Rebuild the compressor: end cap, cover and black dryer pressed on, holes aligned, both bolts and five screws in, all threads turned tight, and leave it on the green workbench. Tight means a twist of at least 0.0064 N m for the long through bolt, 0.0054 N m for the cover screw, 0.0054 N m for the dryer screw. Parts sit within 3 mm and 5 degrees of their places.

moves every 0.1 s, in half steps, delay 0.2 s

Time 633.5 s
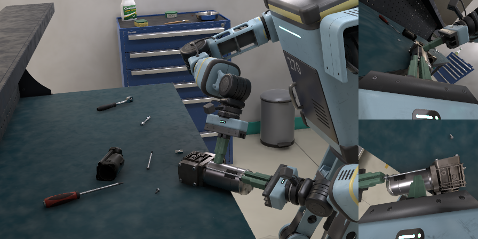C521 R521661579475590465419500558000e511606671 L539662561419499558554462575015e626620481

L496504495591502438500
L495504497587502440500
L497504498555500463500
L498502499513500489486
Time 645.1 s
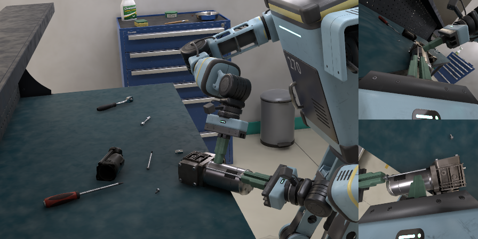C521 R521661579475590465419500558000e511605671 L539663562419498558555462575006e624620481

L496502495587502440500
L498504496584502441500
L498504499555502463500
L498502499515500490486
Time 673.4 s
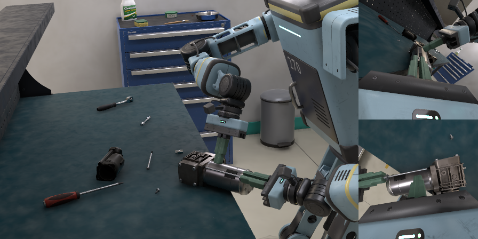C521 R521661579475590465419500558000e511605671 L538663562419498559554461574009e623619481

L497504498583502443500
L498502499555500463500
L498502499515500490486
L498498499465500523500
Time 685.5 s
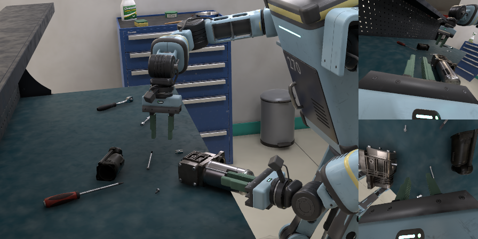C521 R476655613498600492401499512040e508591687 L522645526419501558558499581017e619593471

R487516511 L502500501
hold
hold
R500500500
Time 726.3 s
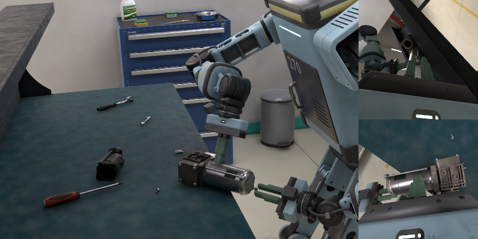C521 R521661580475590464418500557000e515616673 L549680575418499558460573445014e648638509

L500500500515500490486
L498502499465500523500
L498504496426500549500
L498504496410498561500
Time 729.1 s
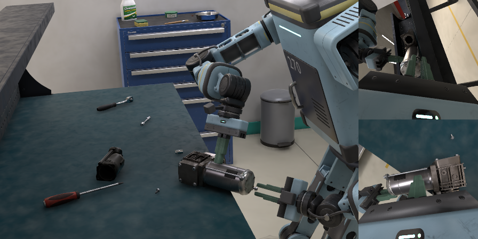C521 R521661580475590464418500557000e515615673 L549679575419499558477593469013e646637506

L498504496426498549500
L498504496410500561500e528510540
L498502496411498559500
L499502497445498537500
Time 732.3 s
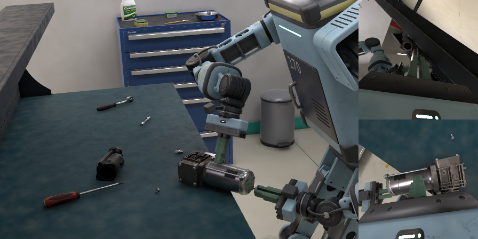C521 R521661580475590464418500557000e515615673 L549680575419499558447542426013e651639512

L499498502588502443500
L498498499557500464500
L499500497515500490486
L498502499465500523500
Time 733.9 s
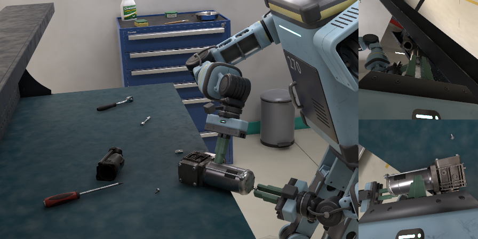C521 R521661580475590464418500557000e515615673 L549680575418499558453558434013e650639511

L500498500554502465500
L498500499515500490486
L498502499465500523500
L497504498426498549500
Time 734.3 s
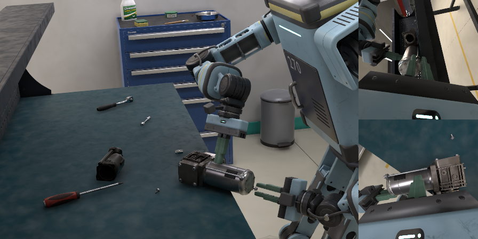C521 R521661580475590464418500557000e515615673 L549679575419499558479594472008e646638506

L498504496410498561500
L498504496412498557500
L499502497445498537500
L498500499485500510510
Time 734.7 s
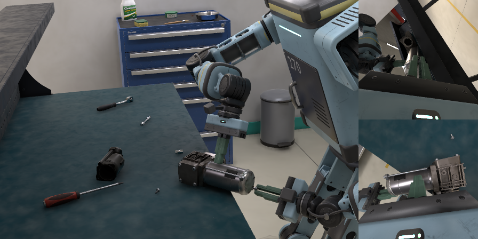C521 R521661580475590464418500557000e515615673 L549680575419499558451554432006e651639512

L500500500535502477507
L500498500575502449500
L499498502590500439500
L499498502586500442500
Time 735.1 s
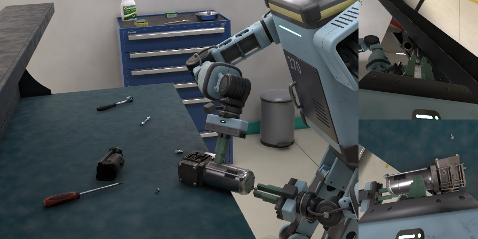C521 R521661580475590464418500557000e515615673 L549680575419499558452557434013e649639510

L500498500557500464500
L498500499515500490486
L498502499465500523500e513506517
L498504496426500549500
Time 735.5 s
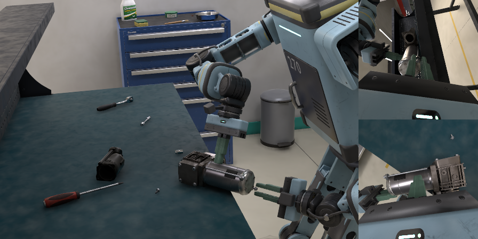C521 R521661580475590464418500557000e515615673 L549679575418499558479594472008e646638506

L498504496410498561500
R500520500 L498504496414498558500
L498502496445498537500
L498500499485500510510
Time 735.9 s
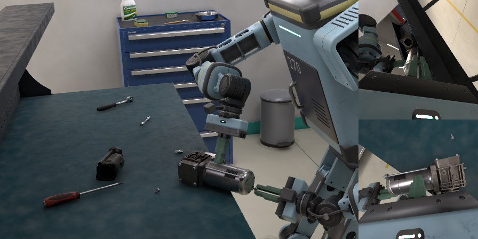C521 R521661580475590464418500557000e515616673 L549680575419499558451554432006e651640513

L500498500535500477507
L501498503575500449500
L499498502591502438500
L500498500586502442500
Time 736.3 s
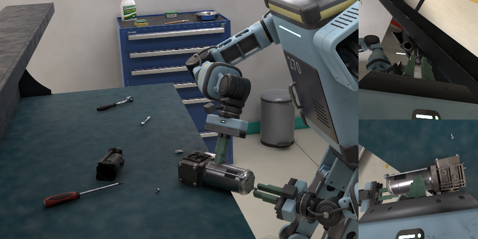C521 R521661580475590464418500557000e515616673 L549680575419499558449549429014e651639512

L500500500555500463500
L500500500515500490486
L498502499465500523500
L498504496425500551500
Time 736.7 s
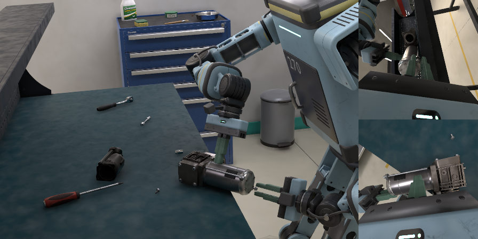C521 R521661580475590464418500557000e515616673 L549679575418499558480594472008e646638506

L498504496409498562500
L498502496414498558500
L498502496445498537500
L498500499485500510510
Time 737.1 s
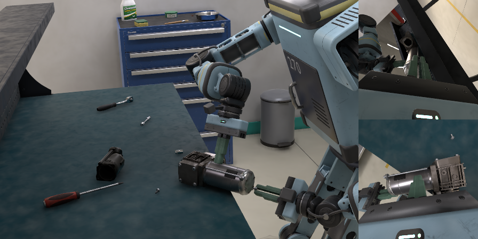C521 R521661580475590464418500557000e515616673 L549680575419499558451553432006e651639512

L500498500535500477507
L501498503575500449500
L501498503591502438500
L500498500588502443500
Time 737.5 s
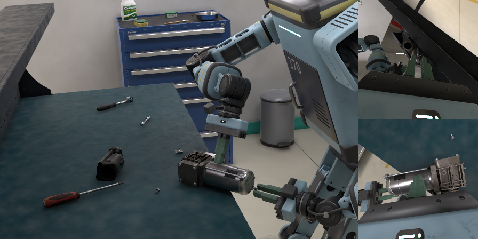C521 R521661580475590464418500557000e515616673 L549680575419499558449549429013e651639512

L498498499557500464500
L498500499515500490486
L498502499465500523500e515504518
L499504497425500551500
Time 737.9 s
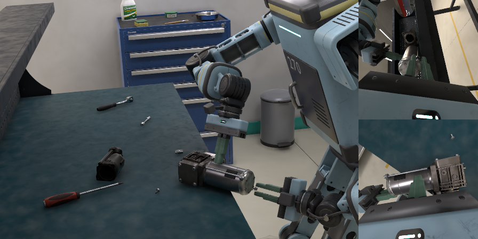C521 R521661580475590464418500557000e515616673 L549679575418499558480594473008e646638506

L498504496410498561500
L498504496414498558500
R500522500 L499502497446498535500
L499502497481498512500
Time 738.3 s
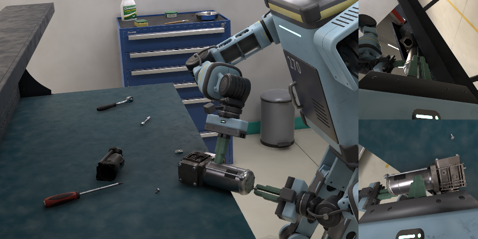C521 R521661580475590464418500557000e515615673 L549680575419499558450554432006e651640513

hold
hold
L502500501540502472510
L503500502578502447507
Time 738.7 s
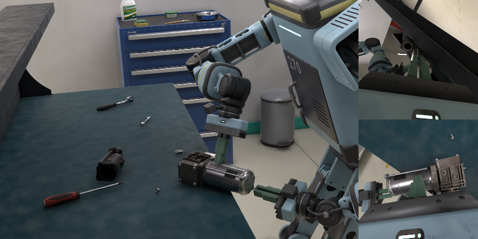C521 R521661580475590464418500557000e515615673 L548680575418499558446536424006e652640514

L502498501591502438500
L500498500586502442500
L498498499555500463500
L500500500515500490486
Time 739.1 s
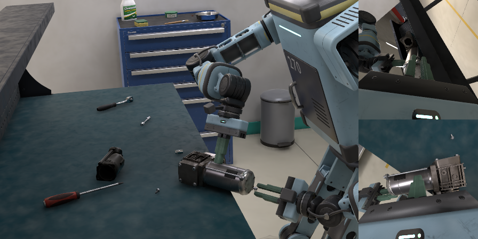C521 R521661580475590464418500557000e515615673 L549680575419499558470586459013e647638507

L498502499465500523500
L497504498425500551500
L498504496410498561500
L498504496414498558500
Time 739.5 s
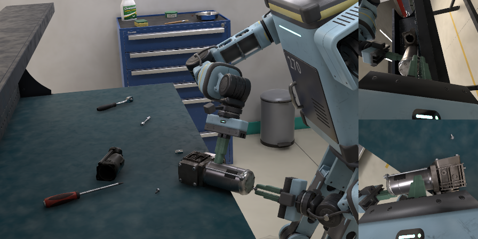C521 R521661580475590464418500557000e515615673 L549680575419499558473589463006e647638507

L499502497443500536500
L500502500485500510510
L502500501535500477507
L501498503575500449500
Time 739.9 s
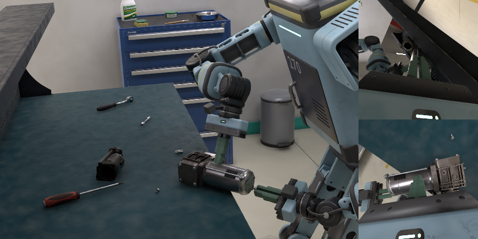C521 R521661580475590464418500557000e515615673 L549680574419500558446538425006e651639513

L501496503592502439500
L499496502590502439500
L500498500558502462500
L500502500515500490486
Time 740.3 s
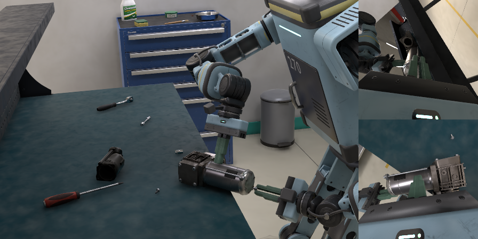C521 R521661580475590464418500557000e515615673 L549680575419499558469586458010e647638507

L498502499465500523500
L497504498426500549500
L498504496410498561500e528510540
L498504496414498558500
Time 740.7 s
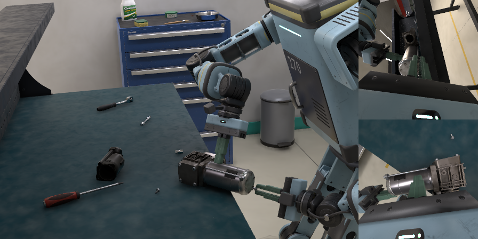C521 R521661580475590464418500557000e515615673 L549680575419499558472588462006e647638507

L497502498445500537500
L498500499485500510510
L499498502535500477507
L501498503575500449500
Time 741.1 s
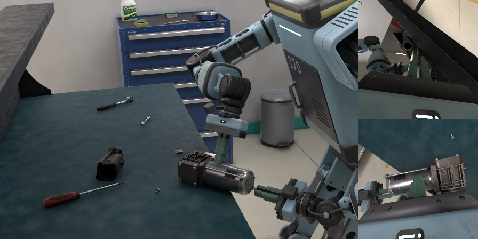C521 R521661580475590464418500557000e515615673 L549680574419499558446537425006e651639513

L500498500591502438500
L500498500586502442500
L498498499555500463500
L498500499515500490486
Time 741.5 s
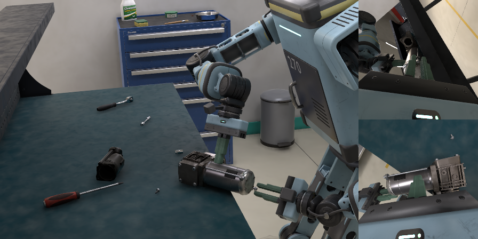C521 R521661580475590464418500557000e515615673 L549680575419500558470586459013e647638507

L498502499465500523500
L498504499426500549500
L498504496410500561500
L498504496413498560500
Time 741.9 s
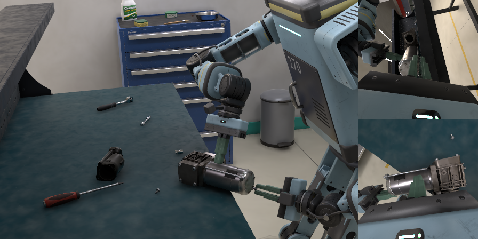C521 R521661580475590464418500557000e515615673 L549680575419500558468584456006e648638508

L499502497445498537500
L500502500486500508510
L502500501535500477507
L500498500574500451500
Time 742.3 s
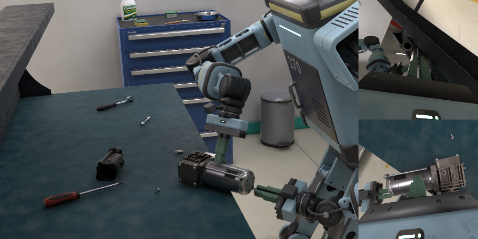C521 R521661580475590464418500557000e515615673 L549680574419500558446538425006e651639513

L499496502592502439500
L499498502589502441500e478494471
L498500499555500463500
L498500499513500489486
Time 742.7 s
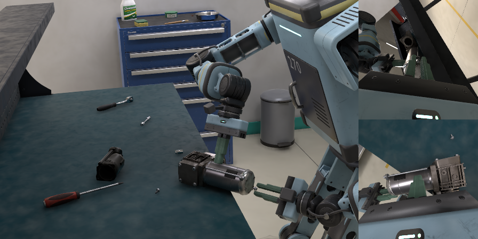C521 R521661580475590464418500557000e515615673 L549679575419499558470586459013e647638507

L498500499465500523500
R500520500 L498504496425500551500
L498504496410500561500
L498504496414498558500
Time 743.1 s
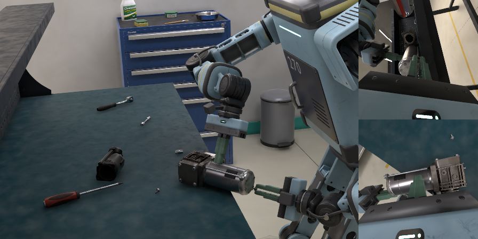C521 R521661580475590464418500557000e515616673 L549680575419500558468584456006e648638509

L499502497448498536500
L498500499481500512500
L500500500
hold
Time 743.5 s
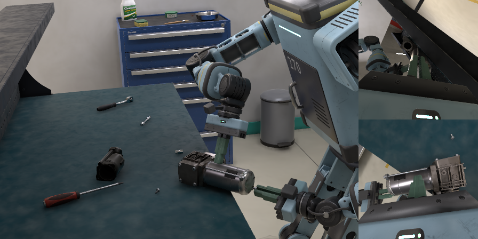C521 R521661580475590464418500557000e515616673 L549680575419499558446539425006e651640513

L500500500508500495510
L502500501541500474507
L502498501575500452500
L499498502589502441500
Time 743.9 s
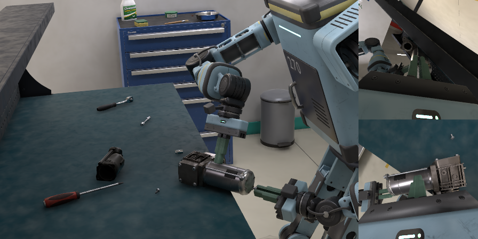C521 R521661580475590464418500557000e515616673 L549680575419500558448543427015e651639512

R500522500 L499498502585502444500
L500498500554500465500
L500500500515500490486
L498502499465500523500
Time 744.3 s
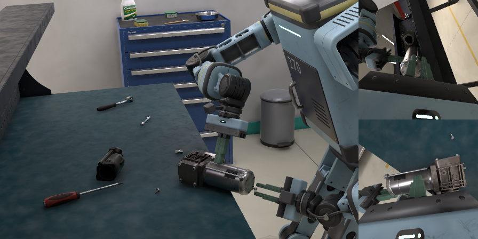C521 R521661580475590464418500557000e515616673 L549679575419499558474590465013e647638507

L498504496426500549500
L498504496410498561500
L498502496413498560500
L498500496445498537500
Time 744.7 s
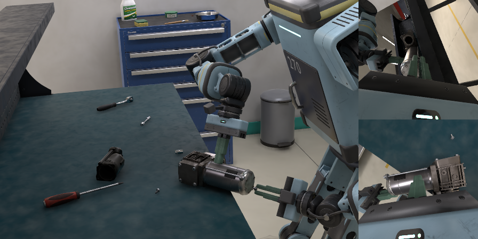C521 R521661580475590464418500557000e515616673 L549680575419499558458571443006e649639511

L498500499485500510510
L499498502535500477507
L501498503575500449500
L500498500591502440500
